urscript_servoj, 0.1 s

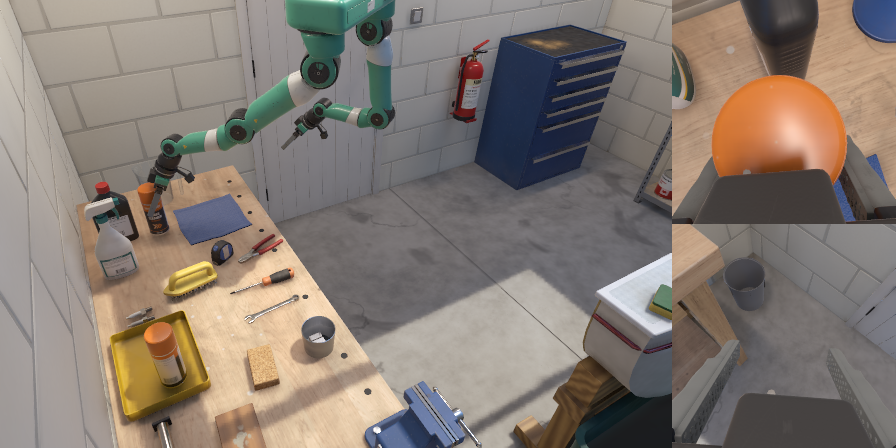R joints 0 -15 109 0 -53 0, 352 -200 99, 66 0 -75, 0 -100 0, 80. L joints 20 46 34 -11 -53 23, 527 425 120, 37 29 -88, 61 -79 0, 65. Torso joints 484. Base. Camera -556 1316 1038, 33 -72 -62, -91 -42 0
servoj([-0.0030, -0.2555, 1.9000, -0.0043, -0.9288, 0.0009]) # right
rq_move(0) # right
servoj([0.3409, 0.7943, 0.5921, -0.1865, -0.9279, 0.3970]) # left
rq_move(47) # left
set_torso([0.484])
set_base([0.000, 0.000, 0.0000])

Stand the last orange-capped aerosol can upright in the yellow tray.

servoj([0.3405, 0.8339, 0.5797, -0.1833, -0.9544, 0.3923]) # left
rq_move(79) # left
